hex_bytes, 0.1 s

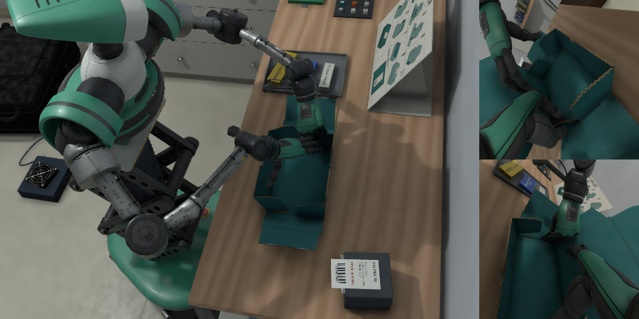R 12 1194 874, 16 98 -12, 74 -3 68, 96, tips 15 -37 106, 21 130 107, 4 130 108, -12 130 105, -30 124 85. L 89 1242 1012, 34 94 3, 16 -9 98, 0, tips 15 -36 124, 23 -48 125, 5 -50 124, -10 -43 56, -22 -42 51. Base. Camera 1290, -9 79 61, 99 11 0

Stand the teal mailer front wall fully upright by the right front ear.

7E27A17D179A86B756000800800800800800800800800800800800800800800800800800800800800800FFF800800800800800800800800800800800800800800800800800800
